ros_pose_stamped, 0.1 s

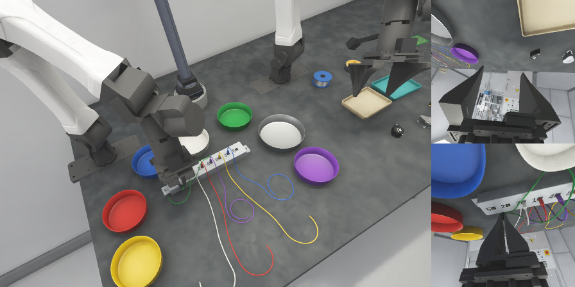R 270 -151 34, 45 -2 -89, 3 100 0, 5. L 338 341 113, 46 -32 -83, 47 88 -8, 75. Camera 586 -179 539, -58 24 -78, 48 87 -9
right_pose: {position: {x: 0.2705, y: -0.1513, z: 0.0342}, orientation: {x: 0.016, y: 0.973, z: -0.004, w: 0.229}}
right_gripper: {position: 0.0049}
left_pose: {position: {x: 0.3382, y: 0.3411, z: 0.1131}, orientation: {x: 0.223, y: 0.930, z: -0.108, w: 0.272}}
left_gripper: {position: 0.0750}

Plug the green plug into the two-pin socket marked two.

right_pose: {position: {x: 0.2715, y: -0.1511, z: 0.0350}, orientation: {x: 0.016, y: 0.984, z: -0.005, w: 0.176}}
right_gripper: {position: 0.0040}
